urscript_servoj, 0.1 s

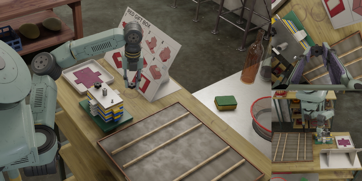R joints -82 114 70 88 66 109 -91, 638 265 161, 0 0 -100, 97 -23 0, 31. Torso joints 558. Base. Camera 275 -860 1126, 24 72 -65, 95 -30 3
servoj([-1.4262, 1.9871, 1.2175, 1.5275, 1.1476, 1.9085, -1.5920])
rq_move(190)
set_torso([0.558])
set_base([0.000, 0.000, 0.0000])

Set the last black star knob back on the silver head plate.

servoj([-1.5172, 1.9640, 1.1432, 1.6574, 1.1105, 1.9269, -2.0751])
rq_move(203)
set_base([0.000, 0.000, 0.0001])
